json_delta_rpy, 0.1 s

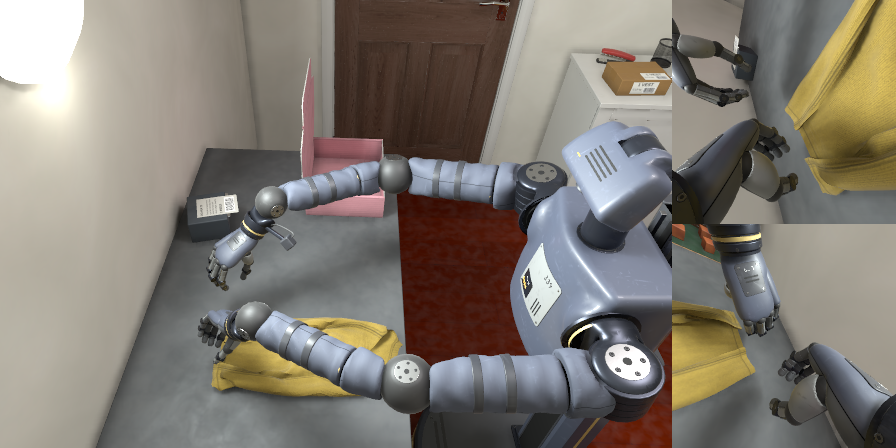R 757 -153 911, 12 -2 -99, 79 60 9, 35, tips 14 22 125, 21 72 126, 4 72 125, -13 73 122, -28 75 109. L 777 12 867, 50 26 -83, -22 96 17, 32, tips 15 -23 124, 21 -71 125, 4 -71 125, -12 -71 122, -28 -73 109. Base. Camera 523 635 1879, -1 -71 -70, -100 0 1

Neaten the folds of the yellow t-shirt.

{"left": {"position": {"x": 0.7, "y": 2.9, "z": 4.2}, "rotation": {"roll": -1.8, "pitch": 0.8, "yaw": 2.2}, "grip": 0.35}}
